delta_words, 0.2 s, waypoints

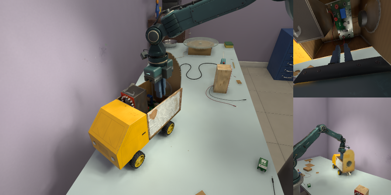R 28 360 528, 4 100 -4, 65 0 76, 13. Camera 576, -4 58 81, 100 8 0

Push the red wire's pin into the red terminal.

R left 2 up 33 near 15 tipaway 2 tipleft 2
